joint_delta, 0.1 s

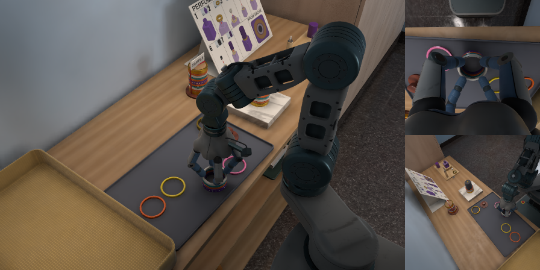R joints 32 -43 -6 139 0 47 -33, 437 -42 60, 0 0 -100, 72 70 0, 50, tips 0 -35 156, 34 0 157, 0 34 157, -34 0 157. Torso joints 513. Base. Camera 56 508 843, 44 -57 -69, -81 -59 -2

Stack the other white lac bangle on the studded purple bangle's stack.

R500500500500500500500512t500495501i506500501m500506501r493500501 B500500500
